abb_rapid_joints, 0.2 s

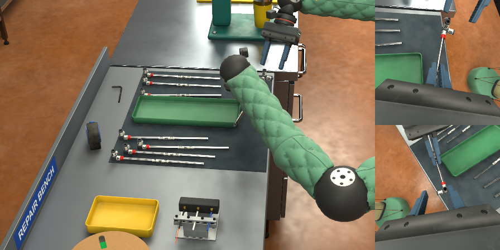R joints 78 -10 -67 51 -82 79 -58, 854 403 1018, -25 58 -77, 92 40 0, 50. L joints 58 71 -56 92 -71 66 -49, 815 518 970, 30 -56 -77, -88 -48 1, 7. Torso joints 652. Camera -308 1536 1990, 66 -46 -60, -59 -80 -5
T_ROB_R: MoveAbsJ [78.3,-9.9,-67.1,50.6,-82.2,78.9,-58.3], vmax, fine, tool0;
T_ROB_R: g_MoveTo 49.5;
T_ROB_L: MoveAbsJ [58.4,71.0,-55.8,92.2,-71.4,66.4,-48.5], vmax, fine, tool0;
T_ROB_L: g_MoveTo 7.1;
Set_torso [652.5];

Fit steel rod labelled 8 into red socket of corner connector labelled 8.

T_ROB_R: MoveAbsJ [77.8,-2.0,-68.1,65.1,-84.9,75.5,-43.4], vmax, fine, tool0;
T_ROB_R: g_MoveTo 60.2;
T_ROB_L: MoveAbsJ [58.7,71.7,-56.0,92.0,-74.3,63.3,-42.2], vmax, fine, tool0;
T_ROB_L: g_MoveTo 0.1;
